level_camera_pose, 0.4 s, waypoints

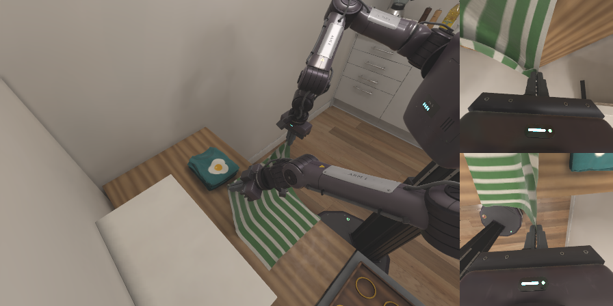R 224 645 623, -4 100 5, -66 -6 75, 2. L -6 649 411, -69 68 23, -31 0 -95, 2. Base. Camera 1725, -2 75 66, 100 3 0
R556661406496600505434494575002 L499662353431568523469500405002 B500500500

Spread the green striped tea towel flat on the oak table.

R550669413491599509434487574000 L492670360432570523468500405000
